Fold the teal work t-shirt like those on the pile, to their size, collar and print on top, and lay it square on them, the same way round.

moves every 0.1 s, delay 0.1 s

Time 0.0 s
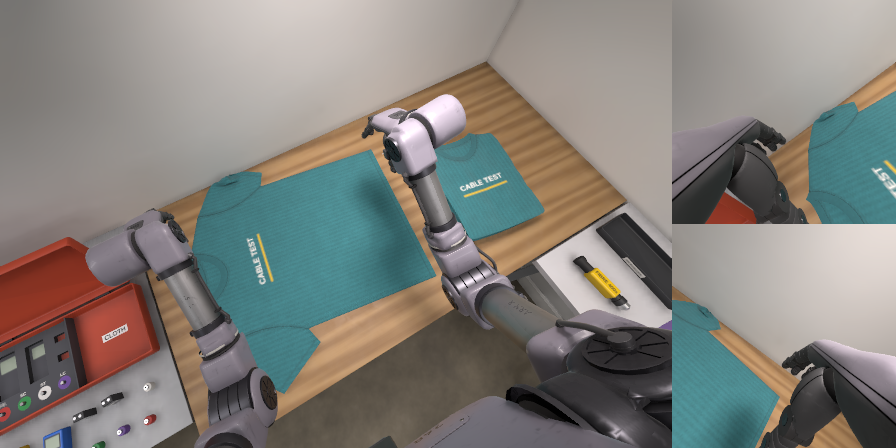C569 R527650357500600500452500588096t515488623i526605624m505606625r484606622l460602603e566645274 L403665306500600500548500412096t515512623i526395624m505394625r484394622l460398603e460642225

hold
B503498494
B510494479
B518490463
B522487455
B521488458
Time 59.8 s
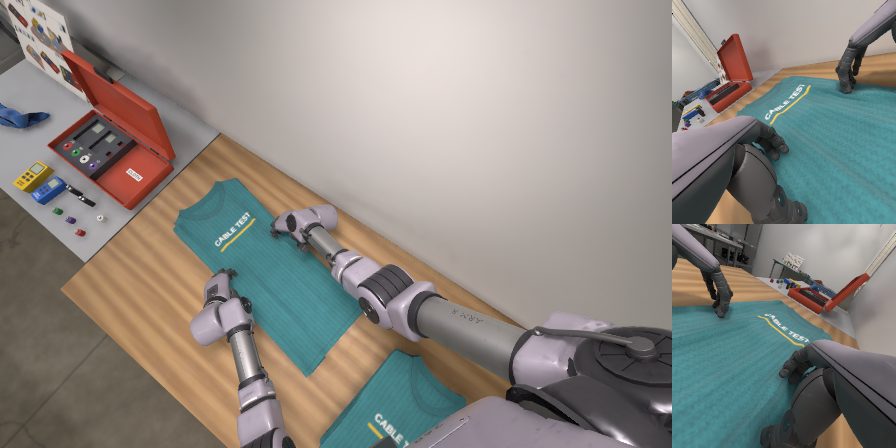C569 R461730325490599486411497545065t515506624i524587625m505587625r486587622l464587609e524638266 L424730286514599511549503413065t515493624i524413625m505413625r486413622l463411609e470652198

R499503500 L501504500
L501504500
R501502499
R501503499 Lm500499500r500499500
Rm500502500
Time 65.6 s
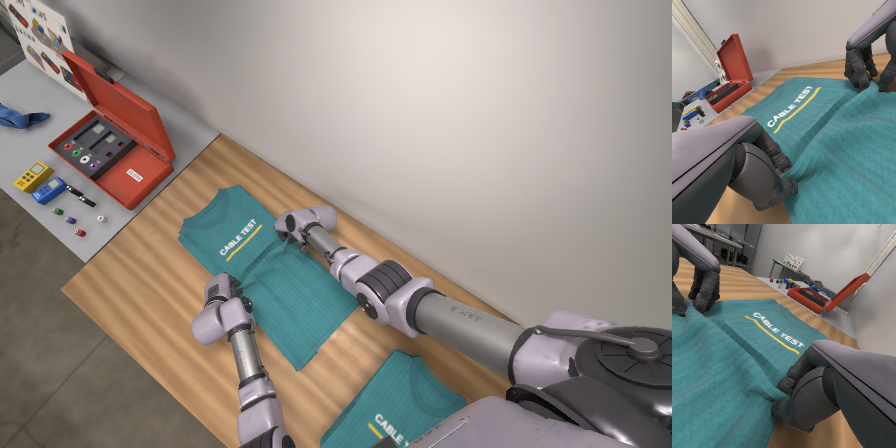C568 R457729328490599486410497544004t515534624i521552626m505555624r489549623l472548609e520635272 L421728290513599511549503413003t515468625i521450625m505450626r489452622l472452610e468650202

R495490505 L494491504
R493487507499500501500 L492488506
R493487507m500489495 L491487507501500499500
R494487507499499500500 L492487506
R493485507499499500500 L491486506
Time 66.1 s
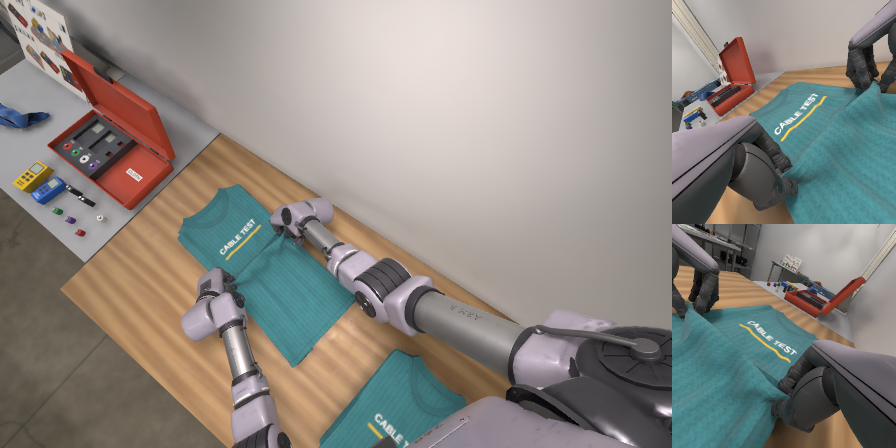C569 R458725328489598485411497545004t515534624i521552626m505555625r489547622l472548609e522635269 L420724289515598512549503413003t515468625i521450625m505450626r489453622l472452610e468652199

R492484509499500501500 L491485508500500499500
R492484509499500501500 L491483509501500499500
R491483510 L490483509501500499500
R491482509499499501500 L490483508501500499500
R491481509 L490481508
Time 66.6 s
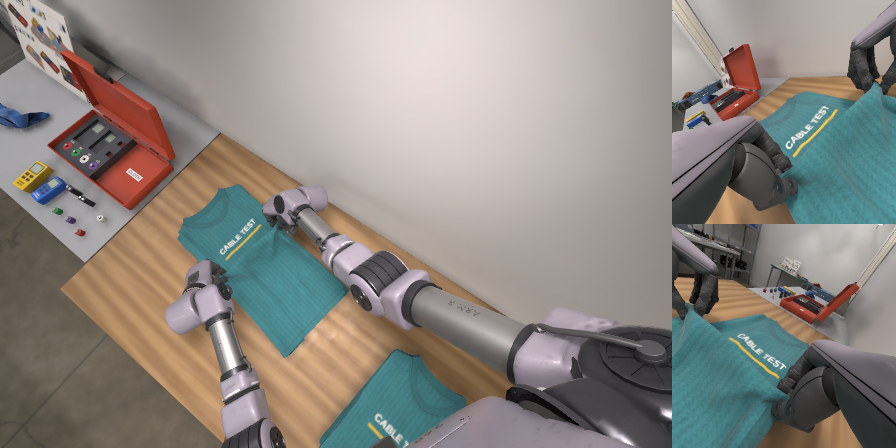C569 R453716332488598483410497544004t515534624i521552626m505555625r489547622l472548609e520633271 L416716293516598512549503413003t515468625i521450625m505450626r489453622l472452610e465651201

R491480510499500502500 L490480509502500500500
R490481510499500502500 L490481510503500500500
R489480510499500502500 L489480510502500499500
R489478510499500502500 L488478511502500499500
R489478511499500502500 L488478510502500499500
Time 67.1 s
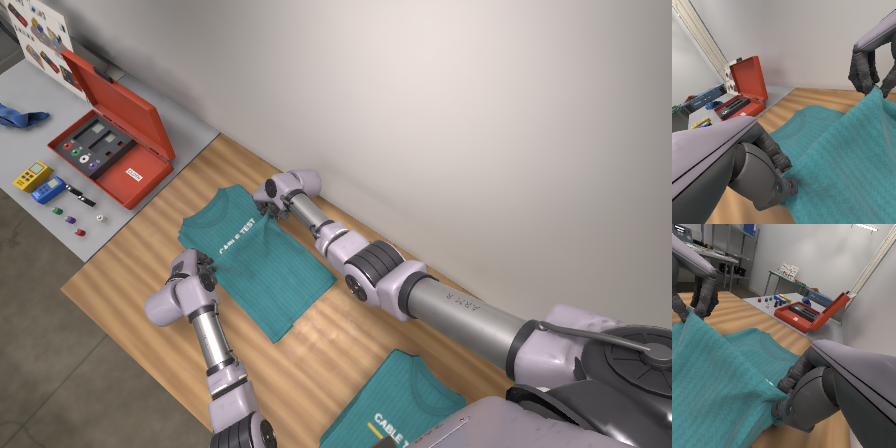C569 R448705338485597482410494544004t515534624i521552626m505555625r489547622l472548609e517629275 L410705299517597516549506413003t515468625i521450625m505450626r489453622l472452610e461651204

R489478510499500502500 L489478510502500499500
R489477511500500503500 L489477510502500500500
R490476510500499503500 L489476509503500500500
R491476509500499502500 L490476509503500500500
R490475509500500503500 L490475509503500500500t505458480
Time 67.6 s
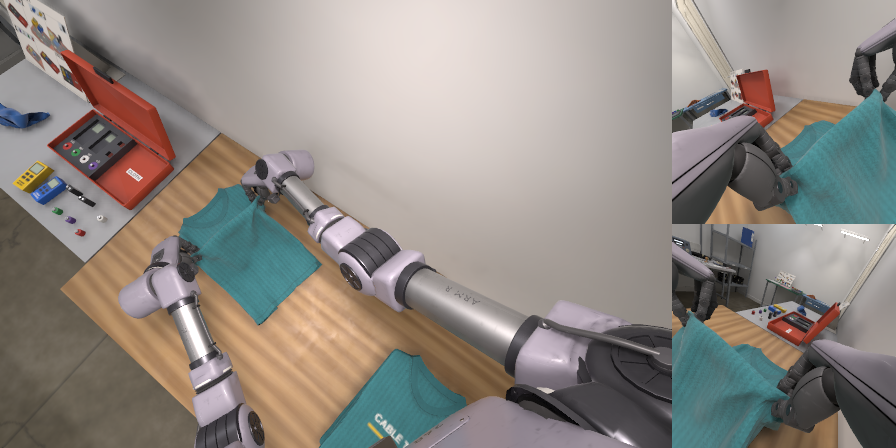C569 R442692343481596481411491544004t515535624i521552626m505555625r489547622l472548609e515624279 L404693304518596520549509413003t515468625i521450625m505450626r489453622l472452610e455649208

R490474510500500503500 L490474509503500501500m500512493
R491474510500500503500 L490474509503501501500m500513493
R491474510500500503500 L490474509503501500500t505458479
R490474509500500503500 L490474509502500500500
R490473509 L490475509502500501500
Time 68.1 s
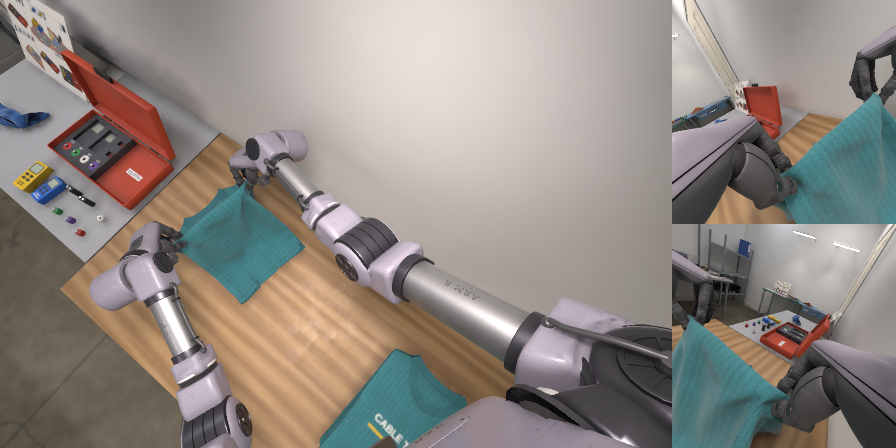C569 R437679348475595481411486544004t515535624i521552626m505555625r489547622l472548609e513620282 L399679309518595525548514413003t515468625i521450626m505449626r489452622l472452610e450647211

R491474509501499502500 L491474509502500501500
R491474508 L490474508502500501500
R491475508500500502500 L491474508
R490475508501500502500 L491475509502500501500
R491475509501500502500 L491475509
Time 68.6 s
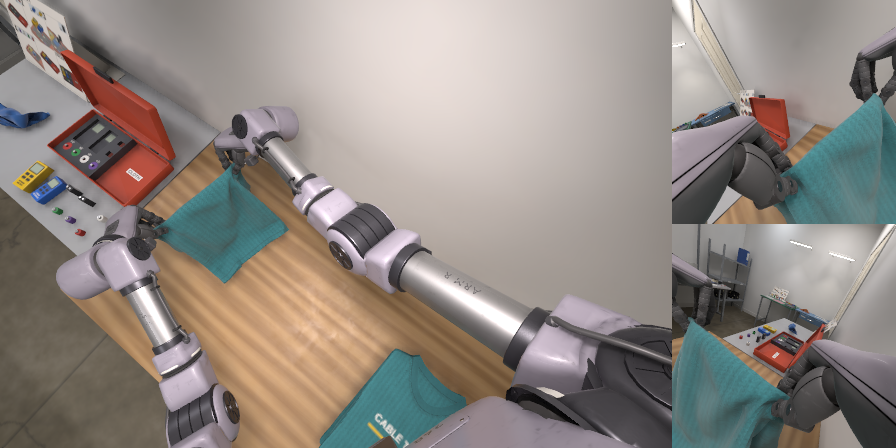C569 R431665353472594482412482544004t515535624i521552626m505555625r489547622l472548609e511613286 L394665314516595528548518414003t515467625i521450626m505449626r489452622l472452610e445644216

R493475508 L492476507502500501500
R494476507501500501500 L494476506
R495476505501500502500 L495476505501500501500
R496475504 L495476504502500501500
R496476503500500502500 L496476503
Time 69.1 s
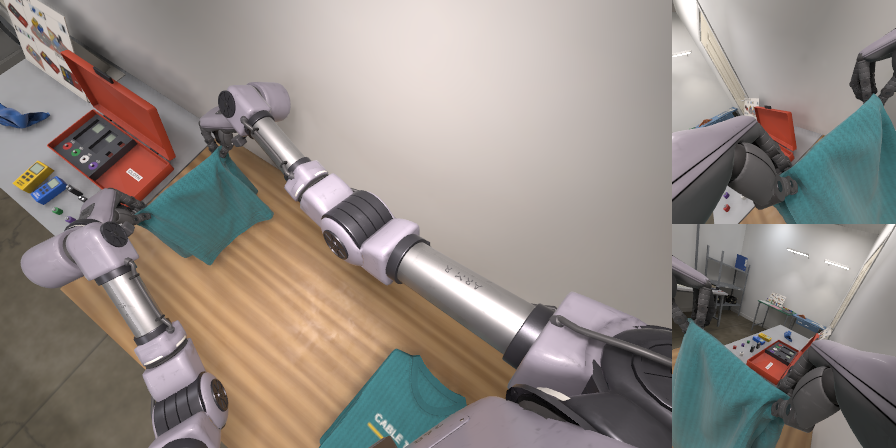C569 R428651357469594484412479543004t515535624i521552626m505555625r489547622l472548609e509608288 L390652317514594531547521415003t515467625i521450626m505449626r489452622l472452610e441640221

R496477503 L497477503501500500500
R497479503501500501500 L496477504501500501500
R497479504501500501500 L496479503502500501500
R497480503501499501500 L497480503
R498480502 L498481502
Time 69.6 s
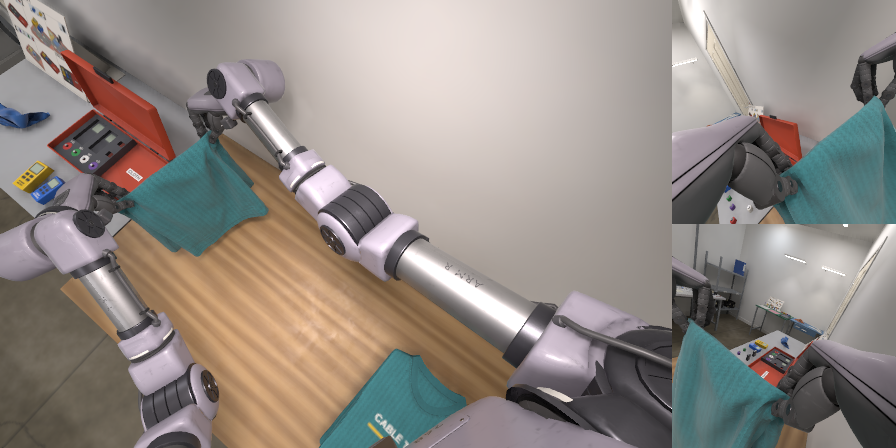C569 R426640358467593485413477543004t515535624i521553626m505555625r489547622l472548609e507605289 L388640319513593534547524415003t515467625i521450626m505449626r489452622l472452610e438637225

R499481502500500501500 L499481502
R499482501 L499482501
R499484500 L499484500
R499485500 L499484500
R500485501 L499485500
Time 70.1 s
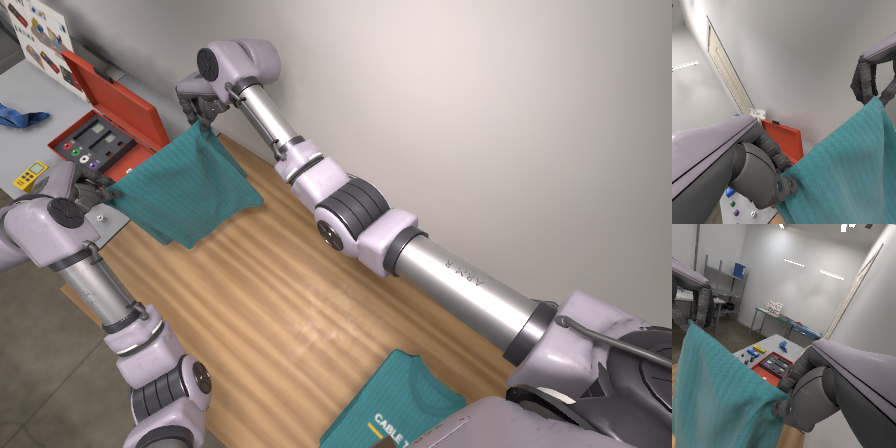C569 R425630359467593485413476543004t515535624i521553626m505555625r489547622l472548609e506602290 L387630320513593534547524415003t515467625i521450626m505449626r489452622l472452610e435634228

R500487501 L500488501
R500493500 L500492501
hold
R500500500
hold
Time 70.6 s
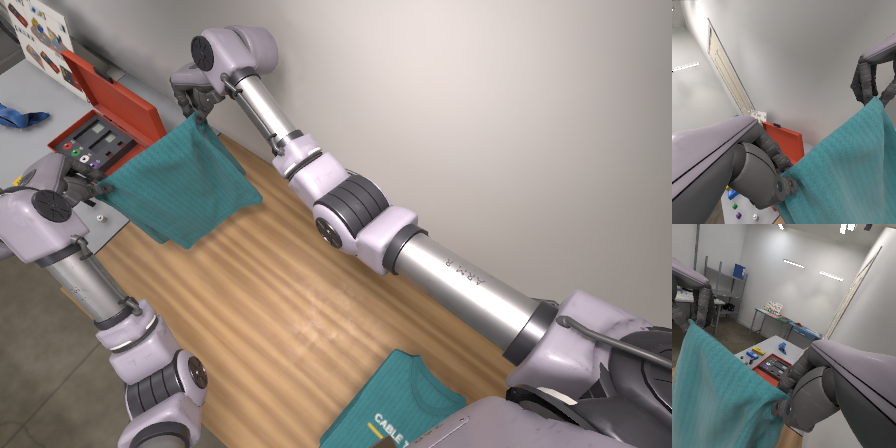C569 R425626359467593485413476543004t515535624i521553626m505555625r489547622l472548609e506600291 L387626320513593534547524415003t515467625i521450626m505449626r489452622l472452610e434632230

hold
hold
hold
hold
hold
